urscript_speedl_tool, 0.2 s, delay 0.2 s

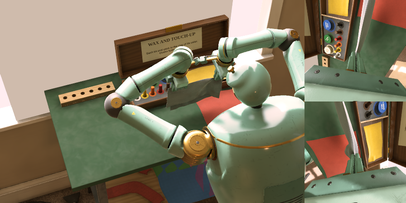R 246 1291 1395, -11 95 28, -33 -30 90, 2. L 67 1292 1333, -11 96 26, 32 28 -90, 2. Base. Camera 2272, -1 72 70, 100 2 0

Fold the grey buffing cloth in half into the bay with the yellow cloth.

speedl(in_tool([-0.150, 0.069, 0.008, -0.11, -0.02, -0.01]), a=5) # right
rq_move(255) # right
speedl(in_tool([0.150, -0.069, 0.005, 0.07, 0.00, -0.01]), a=5) # left
rq_move(255) # left
set_base([0.000, 0.000, 0.00])
